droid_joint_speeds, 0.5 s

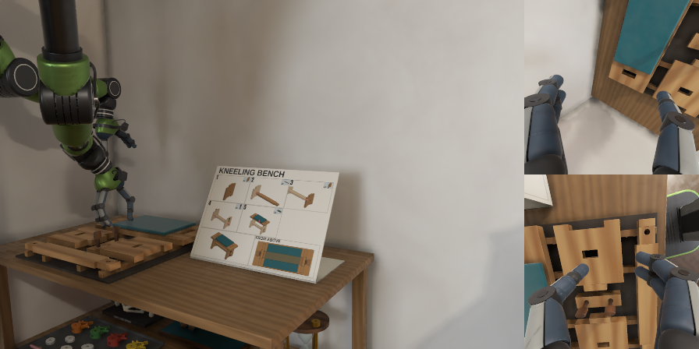R joints -43 16 61 -43 -67 -118, 485 25 877, -5 -25 -97, -98 17 1, 66, tips 0 -42 145, 12 41 146, -12 41 146. L joints 0 36 58 0 -106 0, 729 218 1034, 48 0 -88, -88 0 -48, 126, tips 0 75 145, 12 -74 147, -12 -74 147. Torso joints 815. Base. Camera -499 -855 1169, 91 39 -14, 39 -92 -2

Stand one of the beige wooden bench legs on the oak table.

[0.02, 0.01, -0.02, 0.01, 0.02, -0.01, 0.48, 0.000, 0.000, 0.000, 0.000, 0.000, 0.000, 0.000, 0.000, 0.000, -0.01, 0.03, -0.06, 0.00, 0.03, 0.01, 0.00, 0.000, 0.000, 0.000, 0.000, 0.000, 0.000, 0.000, 0.000, 0.000, 0.000, 0.001, -0.001, 0.002]
